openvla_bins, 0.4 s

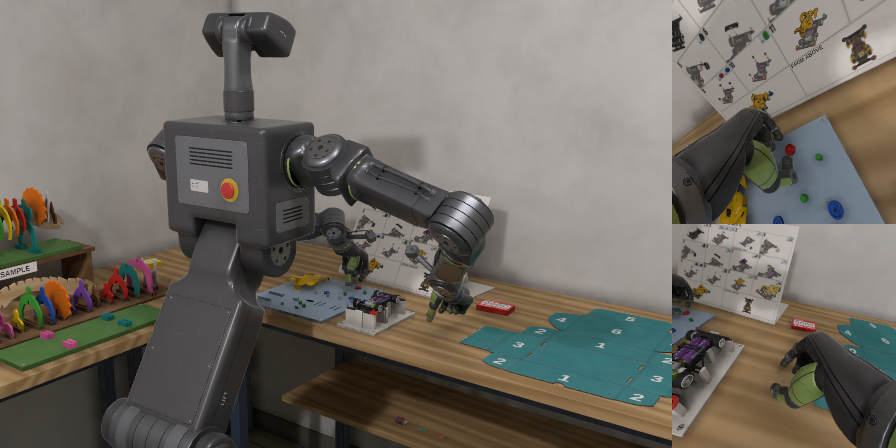R 235 207 1792, -27 73 62, 67 -32 67, 17, tips 15 24 124, 15 70 125, 7 44 74, -10 40 66, -21 39 60. L 57 168 2120, 0 97 24, -50 20 -84, 15, tips 18 -26 107, 17 -68 108, 6 -44 74, -10 -40 66, -21 -39 59. Base. Camera 664, 0 -97 -23

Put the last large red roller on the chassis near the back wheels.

128 128 128 128 128 128 46 128 128 128 128 128 128 128 128 128 128 128 128 128 128 128 129 130 128 128 128 127 40 128 128 128 128 128 128 128 128 128 128 128 128 128 128 128 128 128 128
